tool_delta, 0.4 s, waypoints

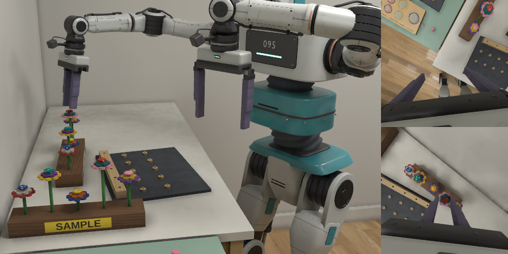R -400 401 1505, -12 99 -10, -65 0 76, 37. L 79 321 1085, 0 100 0, -75 0 66, 128. Camera 602, 0 30 95, 100 -1 0

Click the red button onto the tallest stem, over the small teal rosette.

R496437448501493492511 L500500500
